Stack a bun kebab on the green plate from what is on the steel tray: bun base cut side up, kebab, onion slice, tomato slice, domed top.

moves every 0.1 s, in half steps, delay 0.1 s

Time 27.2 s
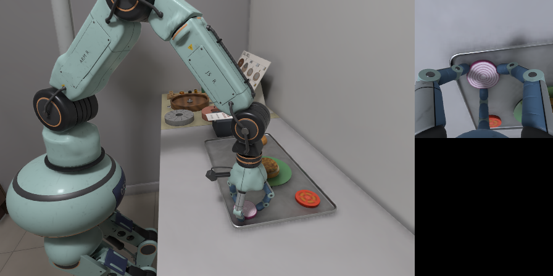C529 R519616359500600500545500589055t500463643i530517643m470517643e464490383

Rt500505499
R499504502
R499506502
hold
Rt500505498i495497497m505497497
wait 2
Rt500505498
Ri495497498m505497498
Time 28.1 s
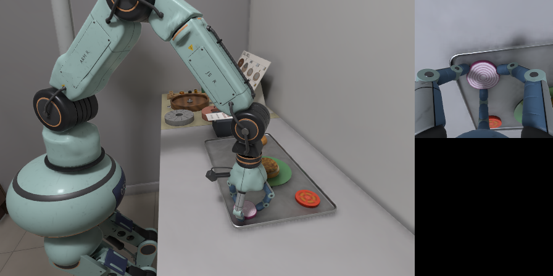C529 R519617359500600499545501589055t500463642i530517641m470517641e464490383

R500506500
Rt500505498i494497497m506497497
R500506500
Rt500506498
R499506502
Rm506497497
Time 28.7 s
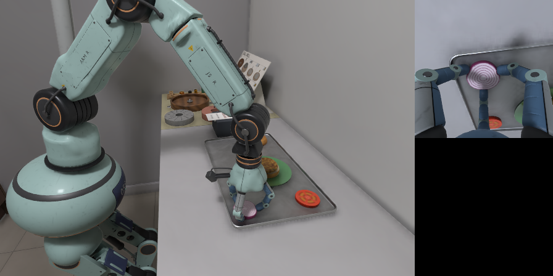C529 R519617359500600499545501589054t500463640i530517640m470517640e464491383

Rt500506498i494496497
hold
Rt500506498m506497497
hold
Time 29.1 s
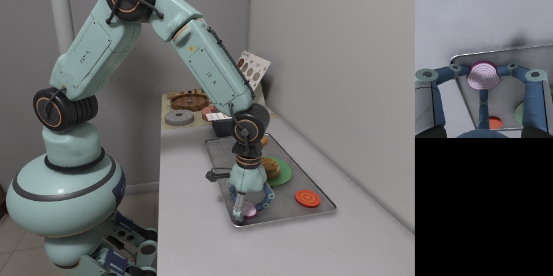C529 R519617359500600499545501589053t500464639i529517639m470517639e464491383

Ri494496497
Rt500506498m506497497
R502504501
Ri494496497
Rt500506498m506496497
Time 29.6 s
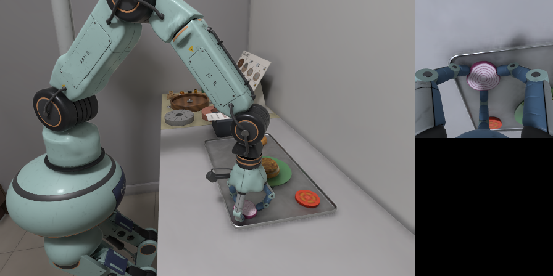C529 R519618359500600500545500589053t500465638i529517638m471517638e464491383

Rt500505498
R499498502i495497497m505497497
R499492502t500504498
R501484503501502498500i496497497
R504476508500506500500m504497498
R514468528500510500500
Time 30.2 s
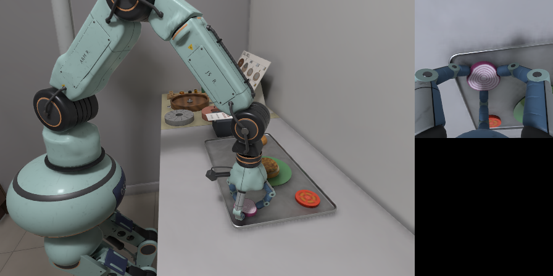C529 R519616359500600500546500589053t500465637i529517637m471517637e463490383

R526462549500514500500
R535464565500516500500
R542472575500516500500
R545480580500516500500
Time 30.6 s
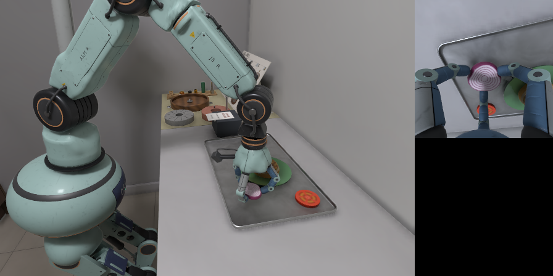C529 R524608368500600500554500584053t500465637i530517637m470517637e462487388

R546484583502514501500i496498498
R544490582502514501500
R544492578500516500500
R537494567501516498500
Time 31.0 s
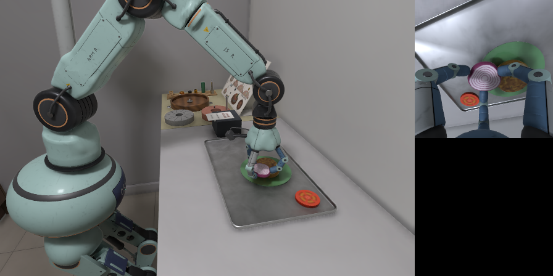C529 R534605386500600500563500577053t500465637i530517637m470517637e465490396

R530498554501514498500t500504498
R521500537502512501500
R511498523502508501500
R505500510501504498500
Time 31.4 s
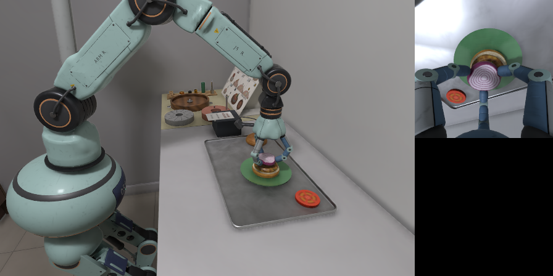C529 R541604398500600500572500570053t500465637i530518637m470517637e468493401

R501500503501502498500
hold
hold
hold
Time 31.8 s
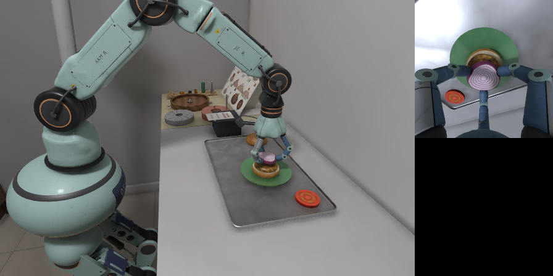C529 R542604400500600500573500568053t500465637i530518637m470517637e468493402

R500506500
R500514500
R500516500
R500514500
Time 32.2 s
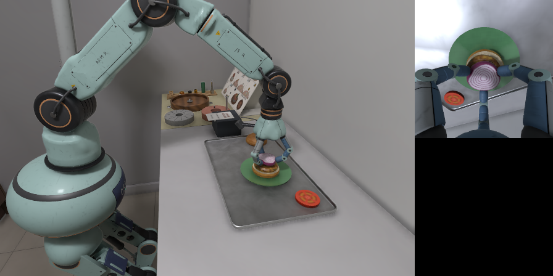C529 R542606400500600500573500568053t500465637i530518637m470517637e469494402

R500508500
R500504500t500503499m504498498
Rt500501502i498499501m502499501
R500498500t500496507i504502507m496502506
R500494500t500493509i507504509m493504509
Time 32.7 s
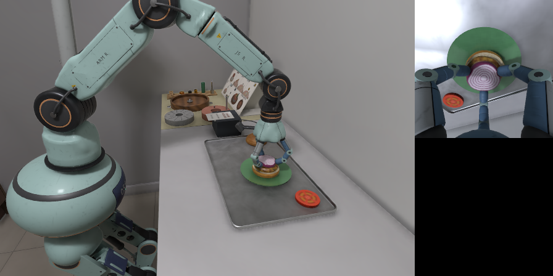C529 R542608400500600500573500568054t500464637i530518637m470517637e470495402

R500490500t500494507i507503508m493504508
R500488500
R500486500m499501501
hold
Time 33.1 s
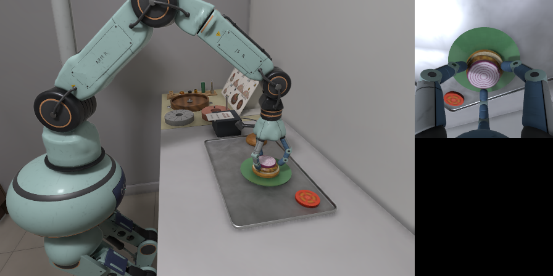C529 R542606400500600500573500568072t500457647i538522647m462522647e469494402

Rt500499500i499500500
hold
hold
R509492486500504500500
R521484469500508500500
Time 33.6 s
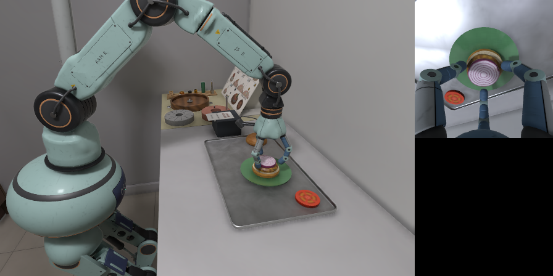C529 R542605400500600500573500568072t500456647i538522647m462522646e469493402

R536486449500514500500
R546494433500518500500
R551502424500518500500
R553506423500518500500
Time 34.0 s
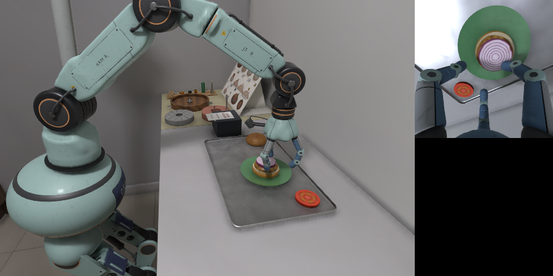C529 R549602389500600500579500561072t500456647i538522647m462522646e472498397

R553512425500520500500
R549518430498520499500
R539522441498520499500
R530524455500518500500
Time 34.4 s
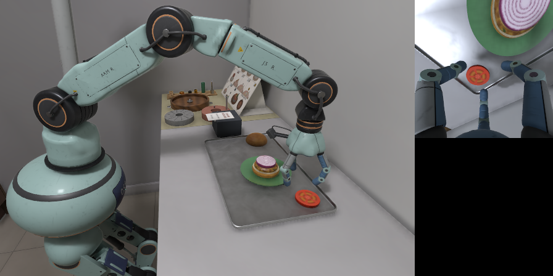C529 R559605373500600500587500549072t500456647i538522647m462522646e479511389

R520520473501514498500
R510518489499510497500
R503508497498506499500
R500504500
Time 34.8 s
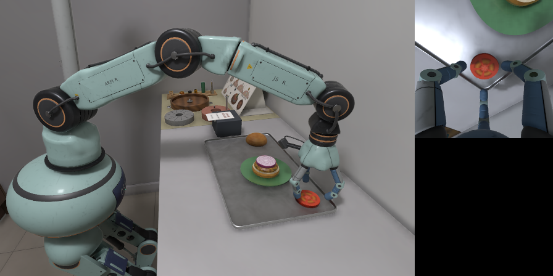C529 R564609366500600500592500539072t500456647i538522647m462522646e483520385

hold
hold
hold
R499512504
